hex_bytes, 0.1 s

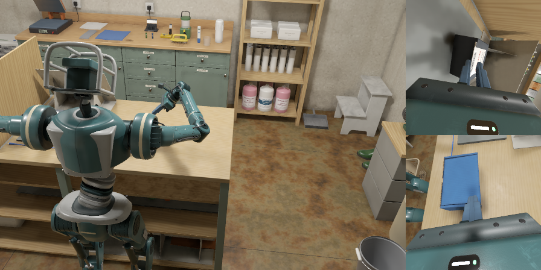R -229 973 1663, -72 69 0, -5 -6 100, 0. L -837 1053 1695, -24 48 84, 0 -87 50, 13. Base. Camera 1156, 2 56 83, 100 -3 0

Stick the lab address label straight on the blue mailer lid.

800800800800800800FFF800800800800800800FFF800800800
